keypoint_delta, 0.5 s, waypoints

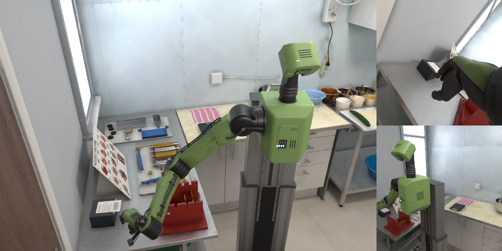R -291 1008 931, -28 90 34, -56 -44 70, 38, tips 15 20 124, 24 73 125, 7 74 125, -10 40 66. Base. Camera 1973, -2 49 87, 100 3 0

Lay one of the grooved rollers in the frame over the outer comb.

R501499502502502496496499502t500499500i500500500m500502500r500500499 B353512402
